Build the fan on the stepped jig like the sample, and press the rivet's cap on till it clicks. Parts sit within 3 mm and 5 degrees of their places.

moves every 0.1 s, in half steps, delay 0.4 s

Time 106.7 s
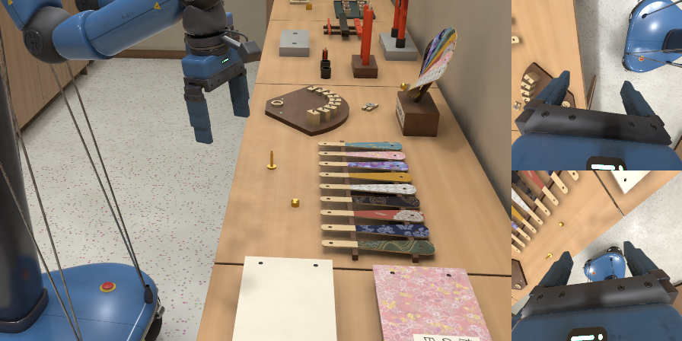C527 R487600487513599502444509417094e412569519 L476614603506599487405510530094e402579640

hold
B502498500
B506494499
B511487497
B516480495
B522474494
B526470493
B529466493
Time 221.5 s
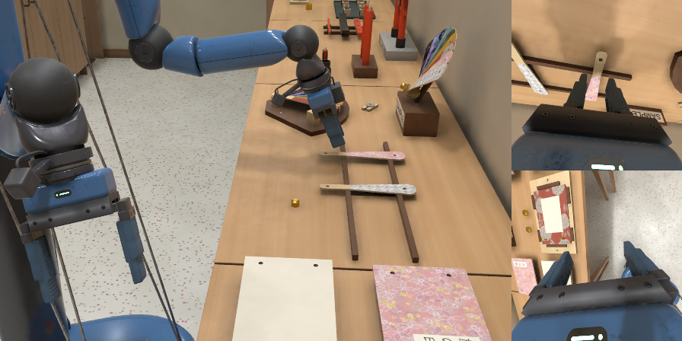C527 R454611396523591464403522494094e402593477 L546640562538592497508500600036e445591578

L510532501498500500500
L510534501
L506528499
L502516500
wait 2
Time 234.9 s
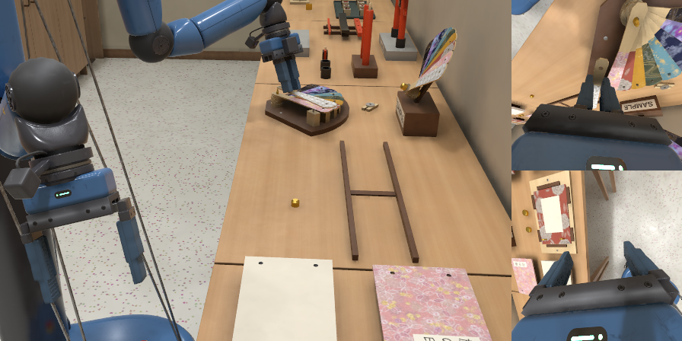C527 R454611395523591464403522494094e402593477 L522630618525591468578500563017e443591590

hold
hold
hold
hold
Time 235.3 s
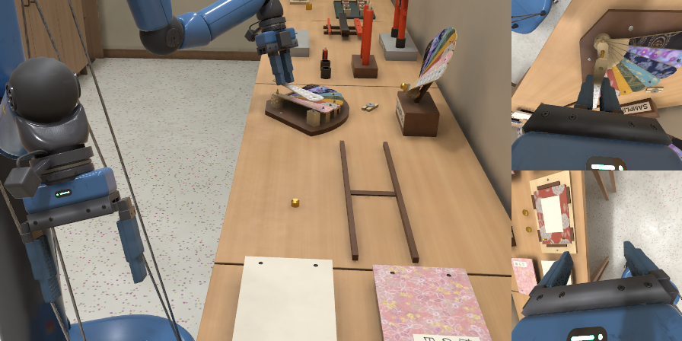C527 R454611396523591464403522494094e402593477 L519631630522592467584500555017e447589597

hold
hold
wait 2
L500512500
L500526500
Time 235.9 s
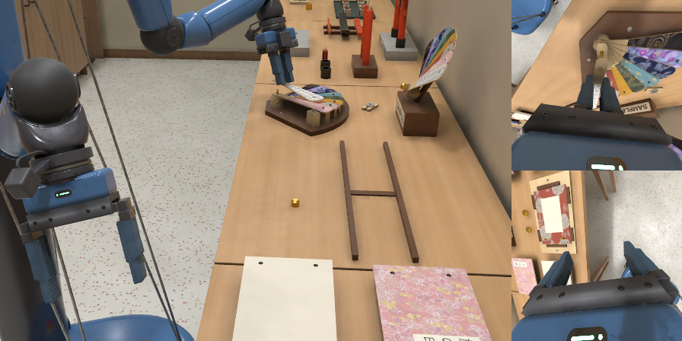C527 R454611396523591464403522494094e402593477 L520631630522592467584500555017e448589597

L500530500
L500526500
L498522500
L500516500
L500508500
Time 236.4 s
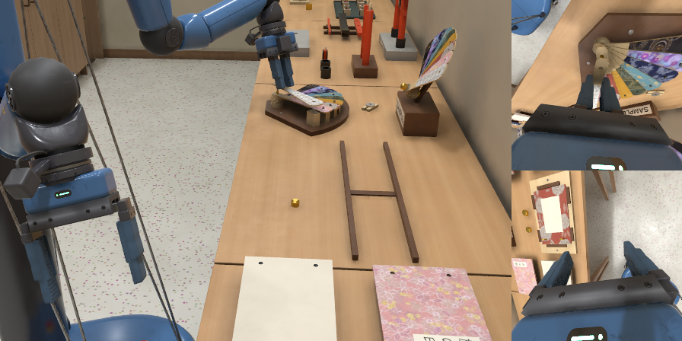C527 R454611395523591464403522494094e402593477 L520633630522592467584500555017e448589597

hold
hold
L500500500498500500525
hold
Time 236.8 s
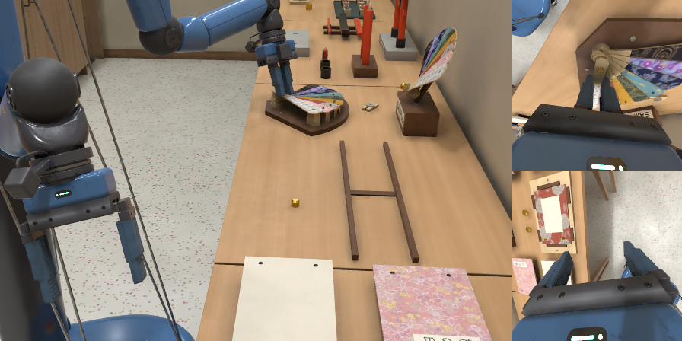C527 R454611396523591464403522494094e402593477 L520638630522592467584500555017e447589596

hold
hold
hold
hold
L500488500
